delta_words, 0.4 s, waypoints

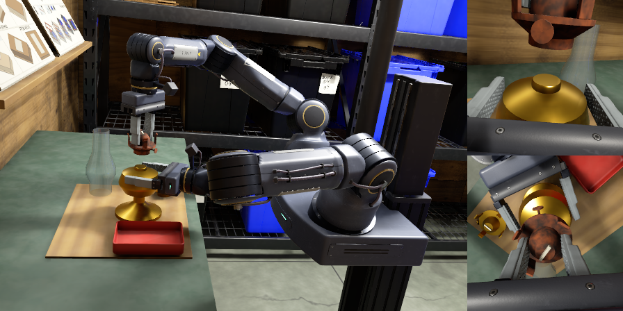R -197 341 1072, 0 100 0, -50 0 -87, 38. L -203 438 1073, -98 3 20, 20 0 98, 99. Camera 561, 3 32 95, 99 -11 0

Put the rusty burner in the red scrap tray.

R right 29 down 26 near 131 ccw 11 close 10 L down 1 tipaway 0 close 10
